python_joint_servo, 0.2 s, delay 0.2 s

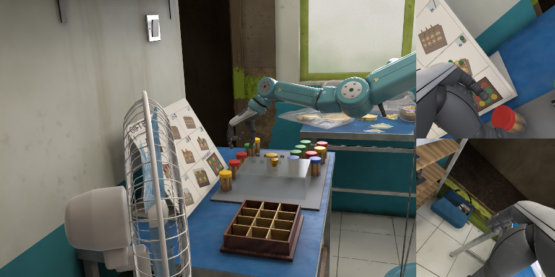R joints -26 42 16 144 32 -76 26, 316 -333 869, -6 0 -100, 100 0 -6, 96, tips 15 -12 123, 21 106 124, 4 106 125. L joints 64 16 -39 52 18 -68 40, 699 252 882, 0 0 -100, -95 -31 0, 34, tips 15 -13 124, 15 -81 125, 6 -43 74. Torso joints 308. Base. Camera 222 1514 1300, 41 -87 -28, -91 -41 -6
right.servo_j([-0.452, 0.739, 0.279, 2.510, 0.553, -1.324, 0.452])
right.gripper.move(0.096)
right.move_thumb(0.015, -0.012, 0.123)
right.move_index(0.021, 0.106, 0.124)
right.move_middle(0.004, 0.106, 0.125)
left.servo_j([1.125, 0.274, -0.688, 0.906, 0.310, -1.178, 0.691])
left.gripper.move(0.034)
left.move_thumb(0.015, -0.013, 0.124)
left.move_index(0.015, -0.081, 0.125)
left.move_middle(0.006, -0.043, 0.074)
torso.move(0.308)
base.move(0.000, 0.000, 0.000)

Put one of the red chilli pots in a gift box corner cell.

right.servo_j([-0.452, 0.739, 0.280, 2.510, 0.554, -1.323, 0.451])
left.servo_j([1.121, 0.274, -0.687, 0.905, 0.308, -1.169, 0.695])
left.gripper.move(0.033)
